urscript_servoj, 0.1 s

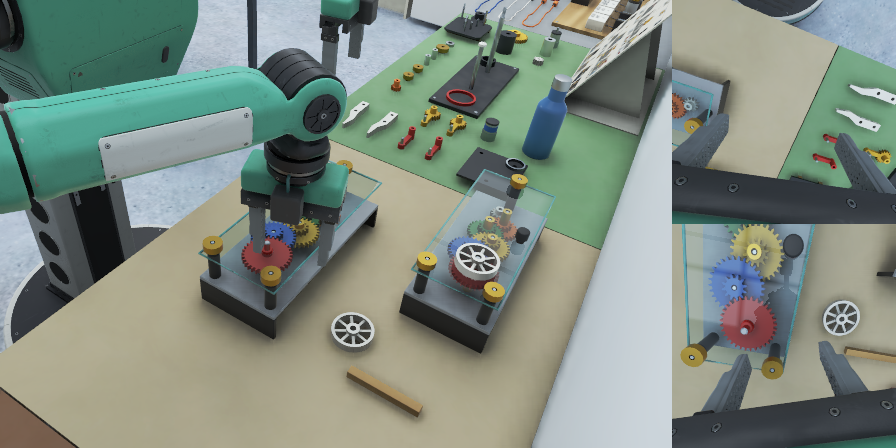R joints 98 38 -94 104 -83 89 134, 570 -155 132, -2 0 -100, 93 36 -1, 70. L joints 100 51 -82 129 104 -98 -90, 423 194 201, 1 0 -100, -18 98 -1, 110. Torso joints 504. Base. Camera 843 -570 605, -35 67 -65, 85 52 9
servoj([1.7024, 0.6703, -1.6423, 1.8066, -1.4563, 1.5584, 2.3373]) # right
rq_move(93) # right
servoj([1.7421, 0.8976, -1.4239, 2.2594, 1.8168, -1.7104, -1.5740]) # left
rq_move(1) # left
set_torso([0.504])
set_base([0.000, 0.000, 0.0000])

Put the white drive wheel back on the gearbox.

servoj([1.6769, 0.5845, -1.6404, 1.6409, -1.4778, 1.5547, 2.1536]) # right
set_base([0.000, 0.000, -0.0001])
